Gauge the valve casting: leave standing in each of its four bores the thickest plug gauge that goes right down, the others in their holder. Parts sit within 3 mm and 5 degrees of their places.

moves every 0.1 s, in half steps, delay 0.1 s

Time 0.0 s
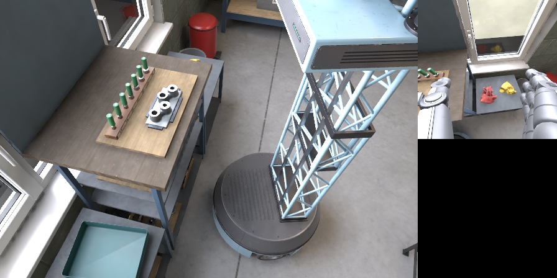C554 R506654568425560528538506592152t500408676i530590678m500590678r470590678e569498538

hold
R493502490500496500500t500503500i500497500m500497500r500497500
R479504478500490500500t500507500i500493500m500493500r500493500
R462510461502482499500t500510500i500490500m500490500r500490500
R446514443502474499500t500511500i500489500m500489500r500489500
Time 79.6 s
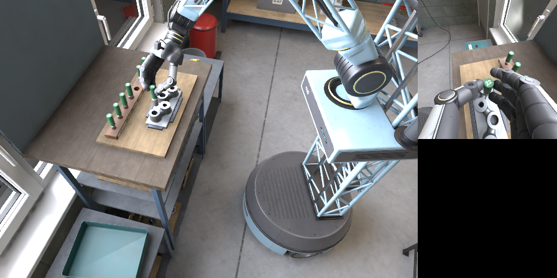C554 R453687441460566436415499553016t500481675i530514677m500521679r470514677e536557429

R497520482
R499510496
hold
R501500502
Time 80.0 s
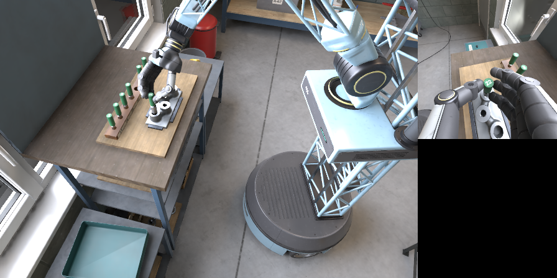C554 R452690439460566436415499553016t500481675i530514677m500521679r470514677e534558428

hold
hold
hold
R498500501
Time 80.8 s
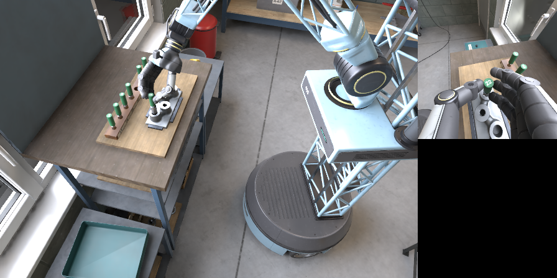C554 R452691439459566437415498553016t500481675i530514677m500521679r470514677e534558428

R500510500
R500510500
R500510500
R500510500
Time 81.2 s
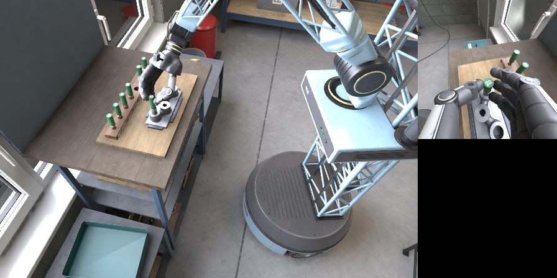C554 R452694439459566437415499553016t500481675i530514677m500521679r470514677e532560429

R502510499
R503510500
R501510502
R500510500
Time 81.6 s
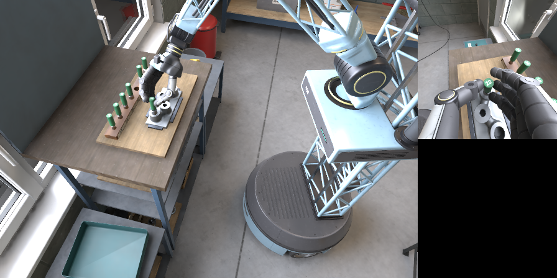C554 R453696439459566437415498553016t500481675i530514677m500521679r470514677e531561429

R500510500
R500510500
R500508500
R500506500
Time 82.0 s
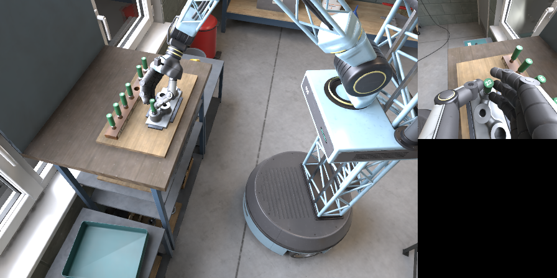C554 R452699439459566437415499553016t500481675i530514677m500521679r470514677e530563429

R501504502
R501504502
R500506500
R500498500
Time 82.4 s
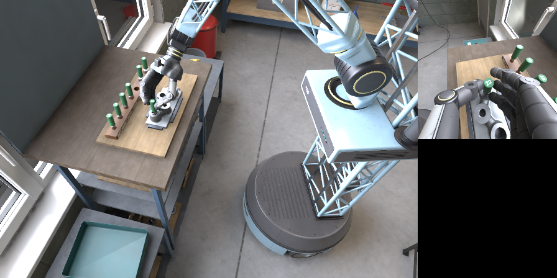C554 R452699439459566437415498553016t500481675i530514677m500521679r470514677e529563429

hold
hold
hold
hold
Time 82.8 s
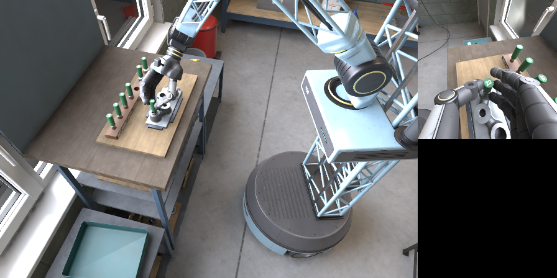C554 R452699439459566437415498553016t500481675i530514677m500521679r470514677e529563429

hold
Rt500504499m500493498
R500496500t500501500m500497500
R500492500t500499500m500501500
R500488500i500501500r500501500
R500480500i500502500m500501499r500502500
R497468500t500499500
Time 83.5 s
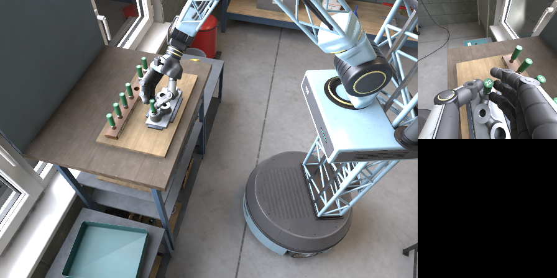C554 R452698439459566437415498553019t500480676i530514677m500522679r470514677e530562429

R474454499t500497500i500504500m500503500r500504500
R447448499t500492500i500509501m500506500r500509501
R419464497499500498500t500491500i500511501m500508500r500512501
R403484496t500492500i500510501m500505500
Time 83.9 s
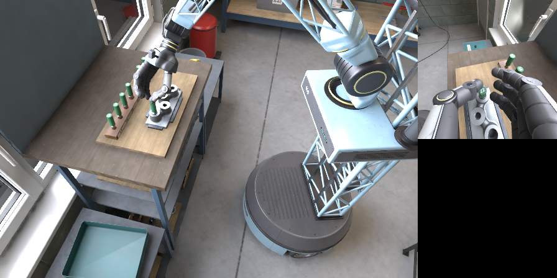C554 R447689439459566437415498553024t500477676i530518677m500524679r470518677e533559428

R396498497499500498500m500502499
R400502496
R423508497r500501500
R449512498
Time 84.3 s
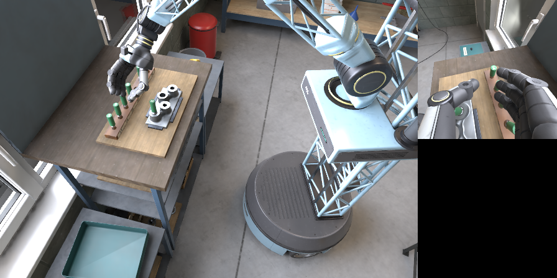C554 R423687438461566436415501552036t500470676i530528678m500529678r470528678e523571428

R476510500
R493508500
hold
hold
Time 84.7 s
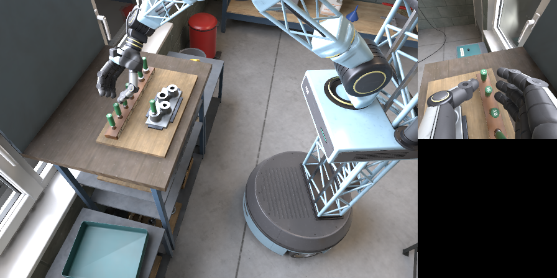C554 R419689438460566436415500553036t500469676i530528678m500529678r470528678e521573429

hold
R500516500
R497536500
R497548500
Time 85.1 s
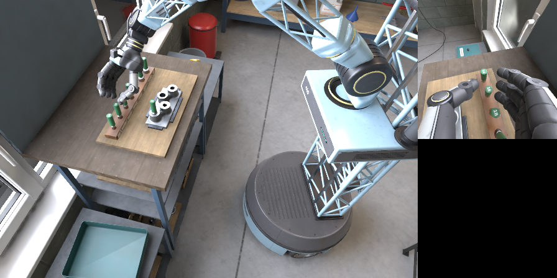C554 R419692438460566436415500553036t500469676i530528678m500529678r470528678e520575429

R498548501
R501544502
R500534503
R500520500
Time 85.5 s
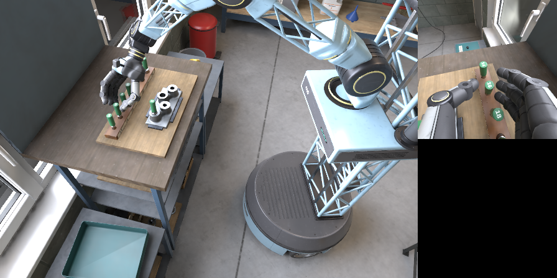C554 R418701438460566436415500553036t500469676i530528678m500529678r470528678e517580430

hold
hold
hold
Rt500503500i500496500m500497500r500496500
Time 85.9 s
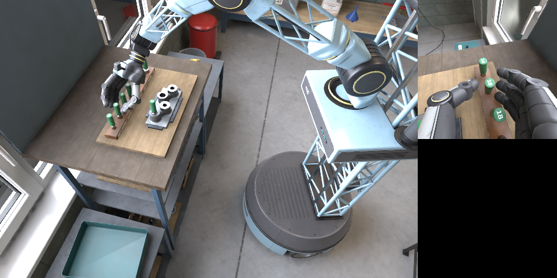C554 R418703438460566436415500553036t500469676i530528678m500529678r470528678e516581430

Rt500507500i500493500m500494500r500493500
Rt500510500i500490500m500491500r500490500
Rt500511500i500495500m500489500r500495500
Rt500505500i500495500m500496500r500495500
Rt500505500i500495500m500496500r500495500
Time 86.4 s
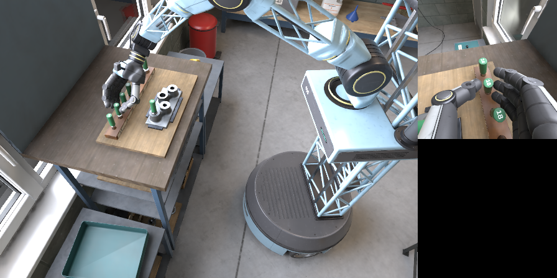C554 R418703438460566436415500553020t500477676i530520678m500521678r470520678e516581430

Rt500501499i500498499m500499499r500498499
Rt500504498i500498499m500497499r500498499
Rt500506497i500498499m500496498r500499499
hold
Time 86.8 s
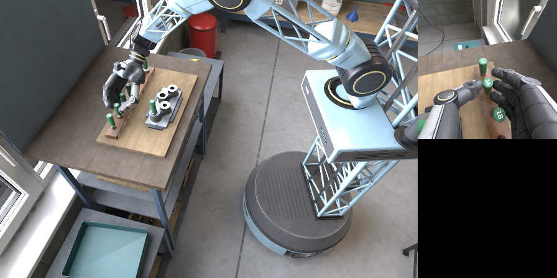C554 R418703438460566436415500553018t500479676i530517678m500521678r470517677e516581430

R500488500t500506498i500498499m500494498r500498499
R500470500
R504446502
R509426506m500493498r500499500
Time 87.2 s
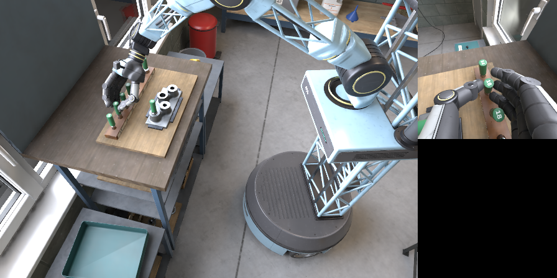C554 R418699438460566436415500553017t500481675i530515677m500521678r470515677e518578430

R525424517t500504499
R551438532
R575462542
R587482545
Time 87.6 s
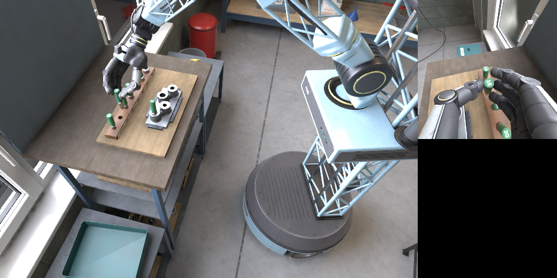C554 R424686441460566437415500553017t500481675i530515676m500522678r470515677e524569430

R594496538
R600500526
R602502514
R599508507
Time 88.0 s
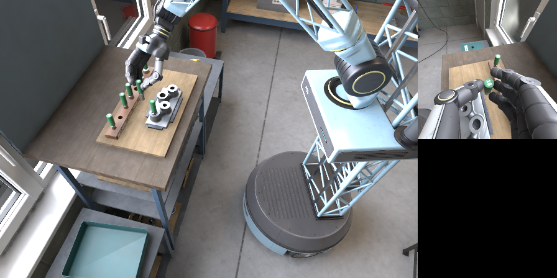C554 R447684450459566437416499554017t500481675i530515676m500521678r470514677e535558434

R580518501
R549528499
R524530500
R507522500
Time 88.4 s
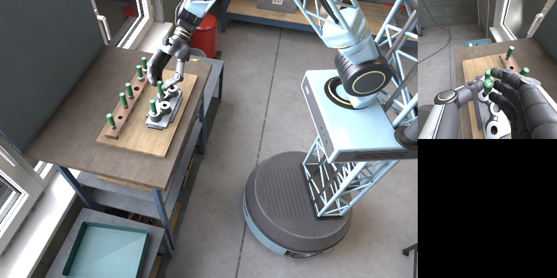C554 R460687450459566437416499554017t500481675i530515676m500521678r470514677e537555434

hold
R500500500
hold
hold
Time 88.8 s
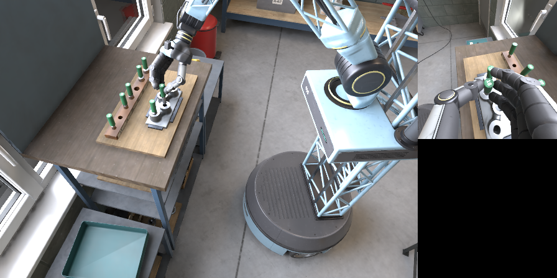C554 R462690450460566436415500553017t500481675i530515676m500521678r470514677e536556435

R500500497
R501502494
R502504493
R502508496
R500510500
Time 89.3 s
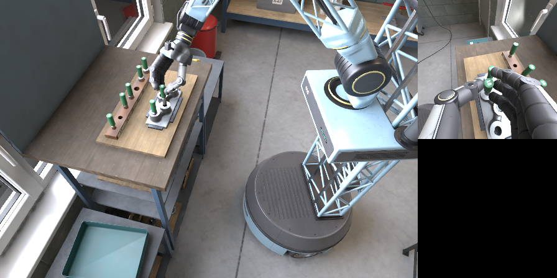C554 R462690449460566436415500553017t500481675i530515676m500521678r470514677e536557435

R498510501
R500510500
R502512499
R500512500e491510494
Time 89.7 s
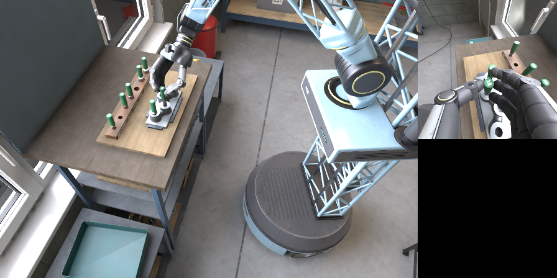C554 R462692449460566436415500553017t500481675i530515676m500521678r470514677e535558435

R500510500
R500510500m500492497
R501510502
R501510502
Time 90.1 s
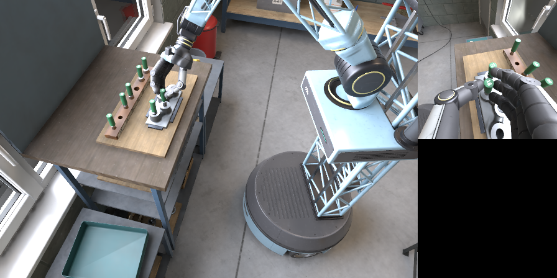C554 R462695449460566436415500553017t500481675i530515676m500521678r470514677e533560434

R500510500
R500510500
R500512500
R500510500
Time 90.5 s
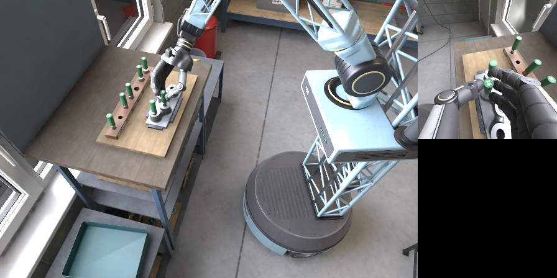C554 R462697449460566436415500553017t500481675i530515676m500521678r470514677e531561435

R500506500
R500504500
R502504499
R502504499
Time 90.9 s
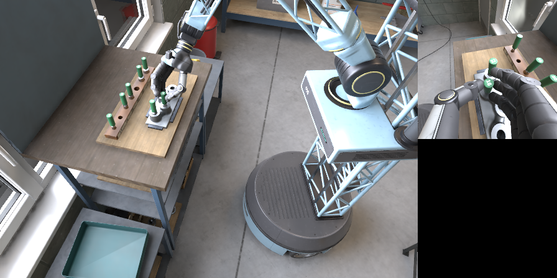C554 R462699449460566436415500553017t500481675i530515676m500521678r470514677e530562435

R500498500
hold
R500500500
hold
